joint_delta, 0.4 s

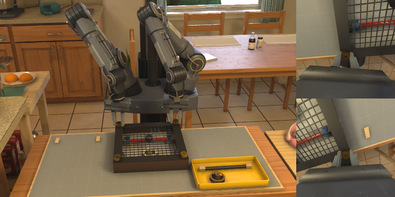R joints 5 31 19 123 -46 42 -118, 367 -155 829, 0 0 -100, -20 -98 0, 25. L joints -73 62 -70 124 54 47 144, 350 101 829, 0 0 -100, -12 -99 0, 25. Torso joints 466. Base. Camera 1688 0 1592, -90 -1 -44, -1 100 -2

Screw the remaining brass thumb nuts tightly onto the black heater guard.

R480496475500517491605475 L509477520500471480407475 B500500500
